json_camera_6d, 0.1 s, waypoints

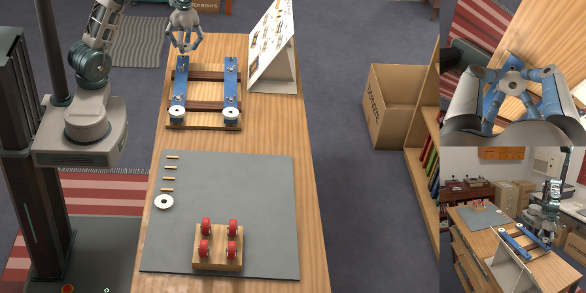R -135 -394 2211, -3 75 66, 97 18 -15, 50, tips 0 -34 157, 34 0 157, 0 35 157, -35 0 157. Base. Camera 1308, 2 -75 -67
{"arm": {"position": [-0.135, -0.394, 2.211], "rotation": [0.230, -0.642, 0.732, 0.973, 0.175, -0.152], "gripper": 0.050, "thumb": [0.000, -0.034, 0.157], "index": [0.034, 0.000, 0.157], "middle": [0.000, 0.035, 0.157], "ring": [-0.035, 0.000, 0.157]}, "base": [0.000, 0.000, 0.000]}

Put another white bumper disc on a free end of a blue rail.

{"arm": {"position": [-0.144, -0.381, 2.238], "rotation": [0.229, -0.645, 0.729, 0.973, 0.176, -0.150], "gripper": 0.036, "thumb": [0.000, -0.032, 0.157], "index": [0.029, 0.000, 0.155], "middle": [0.000, 0.029, 0.156], "ring": [-0.029, 0.000, 0.156]}, "base": [0.000, 0.000, 0.000]}
